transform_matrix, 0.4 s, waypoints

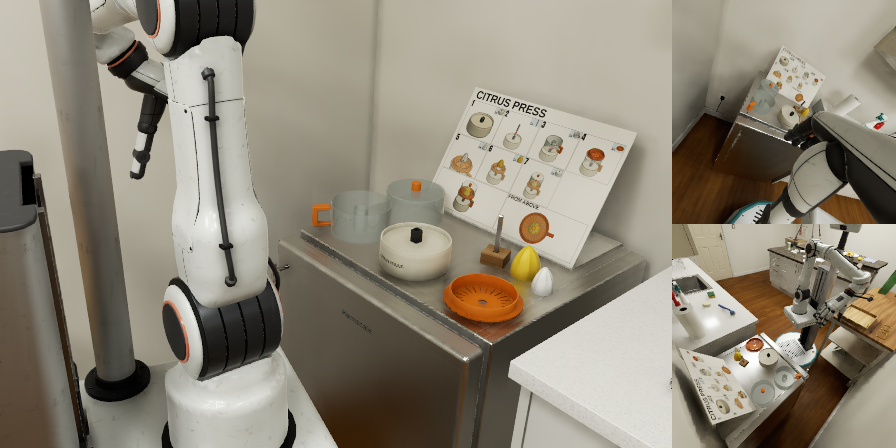R 110 443 265, 0 0 -100, 100 0 0, 136, tips 21 -15 175, 30 148 177, 6 149 178, -18 150 173, -40 147 146. Base. Camera -95 -689 706, 35 83 -44, 92 -38 2
matrix: 0.000 1.000 0.001 0.110 1.000 0.000 -0.001 0.443 -0.001 0.001 -1.000 0.265; gripper: 0.136; thumb: 0.021 -0.015 0.175; index: 0.030 0.148 0.177; middle: 0.006 0.149 0.178; ring: -0.018 0.150 0.173; little: -0.040 0.147 0.146
base: 0.000 0.000 0.000

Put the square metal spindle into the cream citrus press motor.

matrix: 0.000 1.000 0.000 0.111 1.000 0.000 -0.001 0.443 -0.001 0.000 -1.000 0.265
base: 0.027 0.040 0.001
